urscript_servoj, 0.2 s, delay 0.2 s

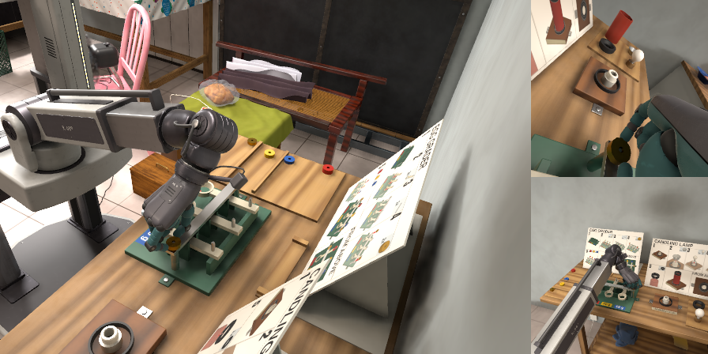R joints 1 109 136 -39 -110 86, 629 -119 74, 1 0 -100, -17 -99 0, 4, tips 7 32 104, 18 68 105, 7 33 70, -8 29 65, -18 31 56. Torso joints 414. Base. Camera 1021 -488 658, -39 69 -61, 83 55 9
servoj([0.0142, 1.9011, 0.136, -0.6829, -1.9234, 1.4945])
rq_move(245)
set_thumb([0.007, 0.032, 0.104])
set_index([0.018, 0.068, 0.105])
set_middle([0.007, 0.033, 0.070])
set_ring([-0.008, 0.029, 0.065])
set_little([-0.018, 0.031, 0.056])
set_torso([0.414])
set_base([0.000, 0.000, 0.0000])

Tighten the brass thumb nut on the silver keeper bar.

servoj([0.0150, 1.9053, 0.127, -0.6791, -1.8687, 1.4053])
rq_move(207)
set_thumb([0.015, 0.022, 0.105])
set_index([0.017, 0.074, 0.104])
set_middle([0.007, 0.035, 0.082])
set_ring([-0.008, 0.030, 0.071])
set_little([-0.017, 0.032, 0.066])
set_base([0.000, 0.000, 0.0001])
